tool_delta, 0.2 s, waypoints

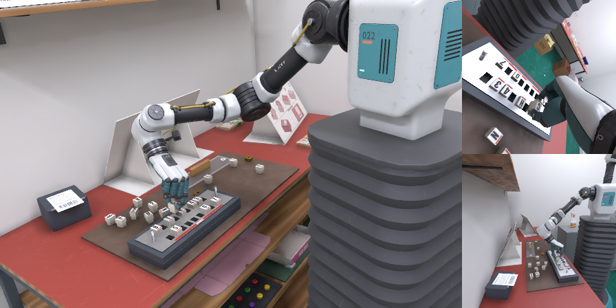R -196 539 924, -15 97 -21, 81 0 -59, 11, tips 15 29 124, 15 63 125, 7 45 62, -10 43 56, -22 42 51. Base. Camera 637, -3 40 92, 100 7 0

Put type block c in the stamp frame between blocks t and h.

R499500500500500500489t501515496i502487496m500500500r500500500l500500500 B500500500
